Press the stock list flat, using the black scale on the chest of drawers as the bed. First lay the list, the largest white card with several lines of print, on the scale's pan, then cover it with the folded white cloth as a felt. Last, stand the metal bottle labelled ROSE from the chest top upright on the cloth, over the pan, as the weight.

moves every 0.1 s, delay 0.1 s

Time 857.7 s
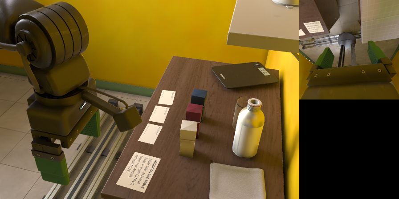C534 R474586343500600500472500404094e453538356

hold
B500502500
B500508500
B500517500
B500526500
B500534500
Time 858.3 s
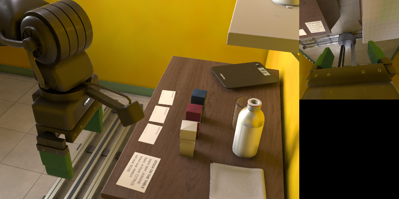C534 R476586348500600500472500404094e455538363

B500541499
B500547499
B500554499
B500559500
B499563500
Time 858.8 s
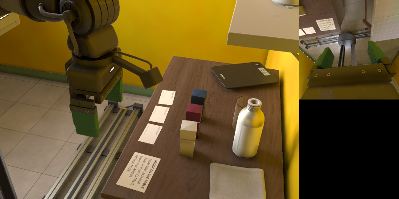C534 R483586374500600500472500404094e462538388

B499566499
B500569499
B500571499
B500572500
B500571500
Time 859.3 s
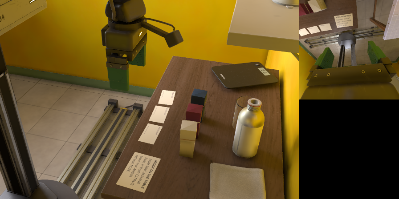C534 R493586409500600500472500404094e472538423

B499570499
B499566499
B500562499
B500558500
B499553500
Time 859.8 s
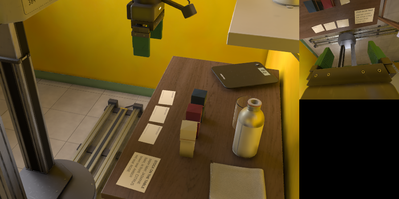C534 R503586443500600500471500404094e482538457

B499547500
B500541499
B500533499
B500525500
B500517500
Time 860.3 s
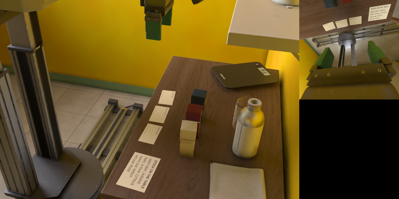C534 R509586463500600500471500404094e488538477

B500509500
hold
hold
hold
hold
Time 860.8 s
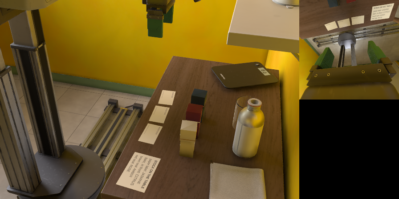C534 R509586465500600500471500404094e488538479

R500500500500501500460
R500500495501504498460
R499500490502508496460
R499499485503512494460
R499499482504515492460
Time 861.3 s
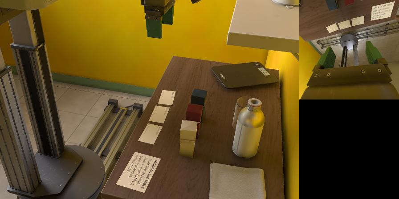C534 R509586461506600503461505408074e486537475

R499499480504517491460
R498498479504517491460
R498497479504517491463
R498497479504517491500
R498496480504517492500
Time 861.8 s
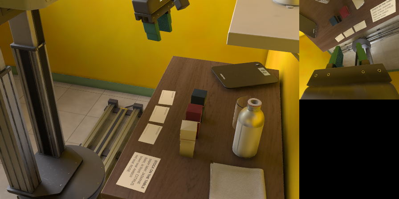C534 R508585450523597506436520426029e479538464

R498496479504517492500
R497495479504517491500
R497494479504517491500
R497494479504517491500
R497494478504517491500
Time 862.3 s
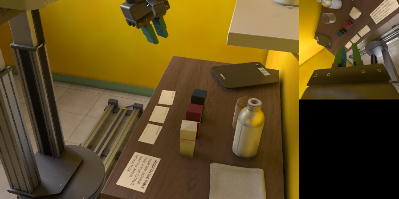C534 R507582439540592504421537451019e471538456

R497493479504516491500
R497493478503517491500
R496493478503517492500
R496493478504517491500
R496492479504517491500
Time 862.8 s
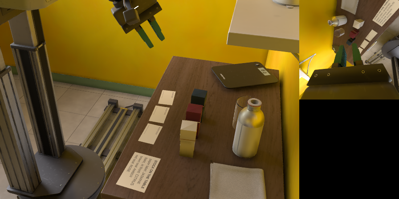C534 R505579427554584496417552480019e464538449

R496492479504517491500
R495491478504517491500
R495492478504517491500
R495492478504517492500
R495492479504517492500
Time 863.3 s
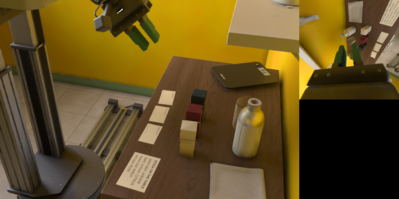C534 R503574415564575484425565511019e459538445

R496493483503514493500
R497495487502511494500
R498497493
hold
R500499500
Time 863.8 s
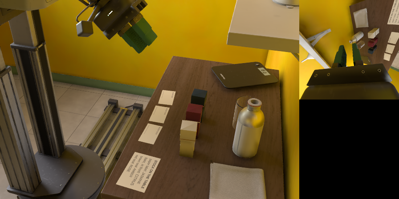C534 R501572409567571476434571524019e456538443

hold
hold
R500502500
R500505500e500505500
R500509500e500509500
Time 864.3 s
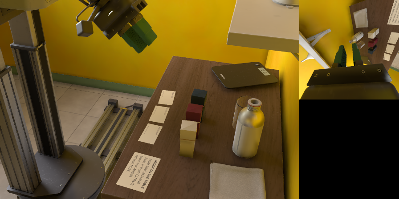C534 R501573409566571476433571524019e456538443

R500513500e500513500
R500517500e500517500
R500521500e500520500
R500524500e501522500
R500526500e502522500
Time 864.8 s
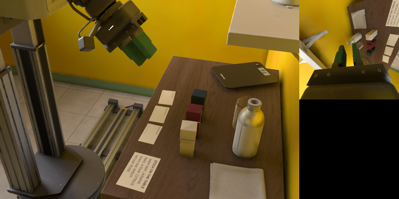C534 R501582409566571476433571524019e456548443

R500529500e503522499
R500529500e502522499
R500528500e501522500
R500526500e500523500
R500526500e500522500
